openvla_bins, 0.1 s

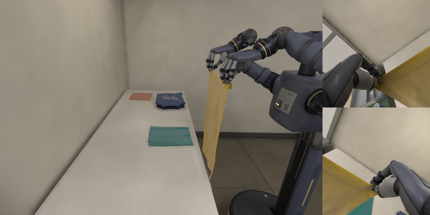R 255 -197 908, -34 87 37, -94 -32 -9, 0, tips 15 41 124, 23 52 126, 7 52 126, -13 47 122, -28 49 110. L 250 -107 690, -33 87 37, 94 32 9, 0, tips 14 -40 125, 21 -52 126, 6 -54 127, -13 -46 122, -28 -49 109. Base. Camera 1487, 0 -93 -38

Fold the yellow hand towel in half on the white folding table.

128 128 128 128 128 128 0 128 128 128 128 128 128 128 128 128 128 128 128 128 128 128 128 128 128 128 128 128 0 128 128 128 128 128 128 128 128 128 128 128 128 128 128 128 128 128 128
